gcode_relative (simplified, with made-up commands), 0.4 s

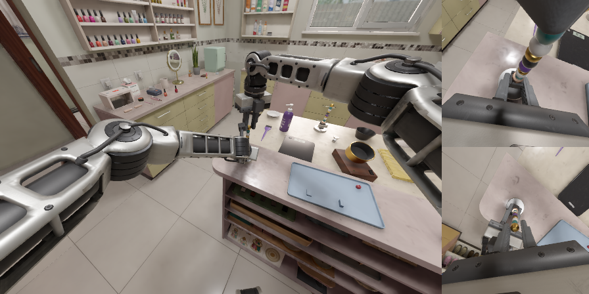R 587 -168 903, 0 0 -100, 24 -97 0, 23. L 585 -165 769, 64 -32 -70, -45 -90 0, 23. Base. Camera 125 -9 1194, 77 -8 -64, -11 -99 0

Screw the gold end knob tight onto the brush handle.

T1 G91 G1 X0.0 Y0.0 Z0.0 A0.1 B0.0 C-0.2 S14.8
T2 G91 G1 X0.0 Y0.0 Z0.0 A0.0 B0.0 C0.0 S17.5
